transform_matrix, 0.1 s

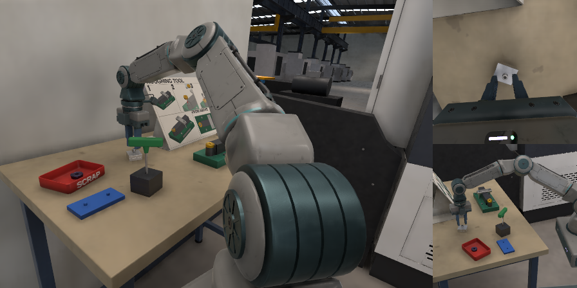R 718 -87 53, 1 0 -100, -96 -29 -1, 30. Base. Camera -47 198 338, 71 -62 -32, -63 -77 8
matrix: 0.292 -0.956 0.007 0.718 -0.956 -0.292 0.003 -0.087 -0.001 -0.008 -1.000 0.053; gripper: 0.030
base: 0.000 0.000 0.000

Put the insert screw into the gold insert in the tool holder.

matrix: 0.291 -0.957 0.010 0.717 -0.957 -0.291 0.007 -0.088 -0.004 -0.012 -1.000 0.040
